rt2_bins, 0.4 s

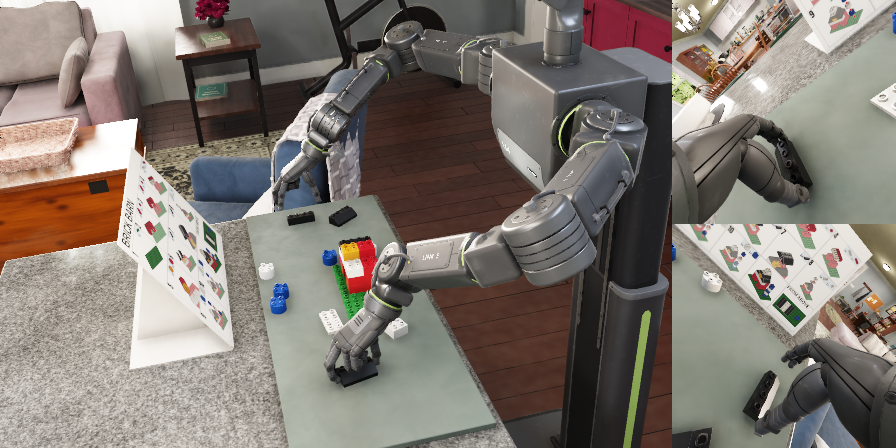R 519 -333 66, 0 0 -100, 100 -1 0, 77, tips 13 -5 105, 20 84 106, 5 84 105, -8 34 55, -18 33 50. L 518 226 29, 0 0 -100, -98 -21 0, 62, tips 13 -2 104, 20 -76 105, 5 -77 106, -8 -33 56, -18 -33 50. Base. Camera 670 1156 853, -13 -86 -50, -97 21 -9

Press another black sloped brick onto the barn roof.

0 128 128 128 128 128 128 13 128 128 128 128 128 128 128 128 128 128 128 128 128 128 128 128 128 128 128 128 128 118 130 102 125 127 137 127 128 136 126 128 128 127 128 128 127 128 128 128
